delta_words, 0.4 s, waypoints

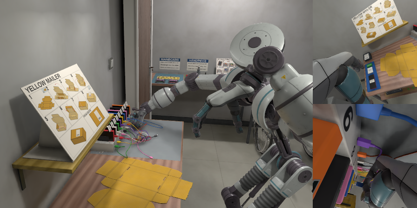R -171 723 1627, -40 -47 -79, 7 84 -53, 0, tips 24 49 134, 28 65 136, 9 56 78. L 207 346 710, 0 100 0, 100 0 10, 119, tips 21 14 152, 30 -130 154, 6 -130 154. Base. Camera 825, 1 35 94, 100 -2 0

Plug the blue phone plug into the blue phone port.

R left 3 up 1 away 3 ccw 4 tipleft 1t502513493i503486491m500500500 L right 0 tipaway 0 B500500500
